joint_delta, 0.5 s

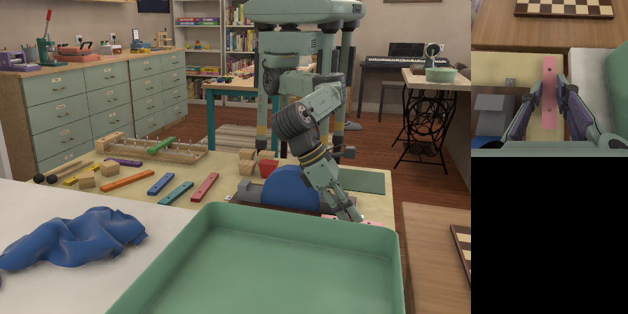R joints -53 95 96 53 117 96 -103, 795 441 58, -14 56 -82, 97 24 0, 25. Torso joints 577. Base. Camera 1585 623 471, -80 -49 -34, -52 86 0

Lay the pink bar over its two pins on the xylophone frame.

R497588462521460570536491 B500500500
